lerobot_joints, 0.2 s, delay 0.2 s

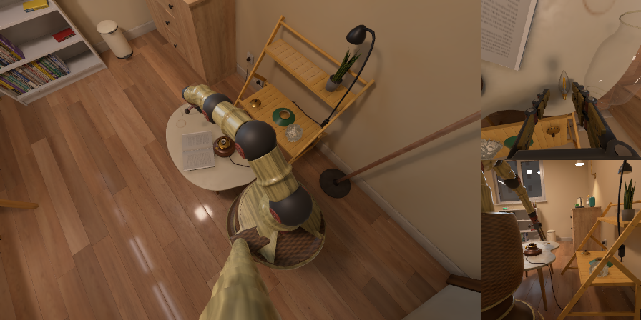R joints -13 59 41 29 -23 44 104, 820 104 177, 19 -23 -95, 96 27 13, 50. Torso joints 13. Base. Camera 33 172 1177, 34 -14 -93, -38 -92 0
{"j1.pos": -12.8, "j2.pos": 58.9, "j3.pos": 41.4, "j4.pos": 29.1, "j5.pos": -22.6, "j6.pos": 44.2, "j7.pos": 103.8, "grip.pos": 38, "t1.pos": 13.5, "forward.pos": 0.0, "left.pos": 0.0, "turn_left.pos": 0.0}

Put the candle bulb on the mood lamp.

{"j1.pos": -12.0, "j2.pos": 67.0, "j3.pos": 36.4, "j4.pos": 24.8, "j5.pos": -21.8, "j6.pos": 44.9, "j7.pos": 102.0, "grip.pos": 38, "t1.pos": 13.4, "forward.pos": 0.1, "left.pos": -0.2, "turn_left.pos": 0.0}
